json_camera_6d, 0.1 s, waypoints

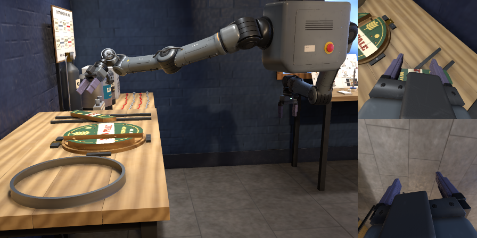R 665 -24 2179, 2 97 23, 93 -10 35, 94. L -427 -129 1615, -43 80 -43, -73 -2 69, 72. Base. Camera 1208, -2 -97 -23
{"right": {"position": [0.665, -0.024, 2.179], "rotation": [-0.363, -0.210, 0.908, 0.932, -0.100, 0.349], "gripper": 0.094}, "left": {"position": [-0.427, -0.129, 1.615], "rotation": [-0.536, -0.605, -0.589, -0.728, -0.023, 0.686], "gripper": 0.072}, "base": [0.000, 0.000, 0.000]}

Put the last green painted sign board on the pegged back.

{"right": {"position": [0.665, -0.024, 2.179], "rotation": [-0.363, -0.210, 0.908, 0.932, -0.100, 0.349], "gripper": 0.094}, "left": {"position": [-0.425, -0.125, 1.615], "rotation": [-0.609, -0.571, -0.551, -0.677, 0.012, 0.736], "gripper": 0.072}, "base": [0.000, 0.000, 0.000]}
